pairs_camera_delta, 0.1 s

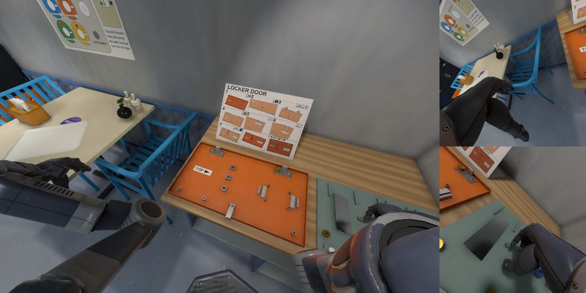R 526 269 581, 0 68 73, 22 -71 67, 19, tips 15 23 125, 15 71 125, 6 43 74, -10 40 66, -22 39 59. L -424 114 503, 0 69 73, 19 71 -67, 96, tips 15 12 123, 21 -106 124, 4 -106 125, -13 -107 122, -28 -104 102. Base. Camera 668, 0 -68 -73

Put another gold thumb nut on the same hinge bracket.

R: position x=+15 y=+24 z=+2 rotation rx=-0.1 ry=-0.4 rz=-0.3 thumb thumb_x=+0 thumb_y=+0 thumb_z=+0 index index_x=+0 index_y=-1 index_z=+0 middle middle_x=+0 middle_y=+0 middle_z=-1 ring ring_x=+0 ring_y=+0 ring_z=+0 little little_x=+0 little_y=+0 little_z=+0 | L: position x=+0 y=+0 z=+0 | base forward=+0 left=+0 turn_left=+0.0
